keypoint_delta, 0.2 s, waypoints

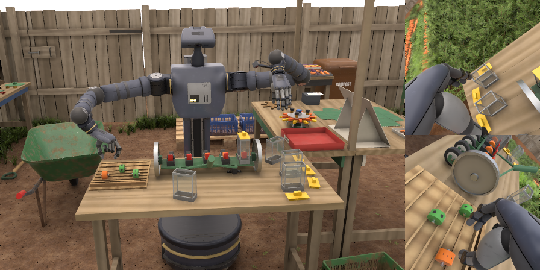R -426 637 1570, 1 100 0, 100 -1 7, 42, tips 15 18 124, 24 75 125, 6 76 125, -10 41 66, -21 39 60. L 332 436 1668, 0 100 0, -7 0 100, 96, tips 15 12 123, 21 -106 124, 4 -106 125, -13 -107 122, -28 -104 102. Base. Camera 750, 0 33 94, 100 1 0

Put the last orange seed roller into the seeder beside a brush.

R474524496504500500495500499t500499500i500500500m501500500r500500500l499500500 L500499500 B500500500
